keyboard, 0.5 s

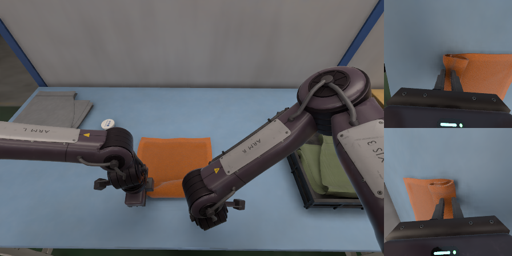R 35 620 255, -3 83 55, 4 55 -83, 18. L -157 613 248, -1 99 16, -4 -16 99, 14. Base. Head 0 49. Camera 645, 0 75 66, 100 0 0

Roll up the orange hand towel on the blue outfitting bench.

R> f2 w4 k15 l1 x3 L> x2
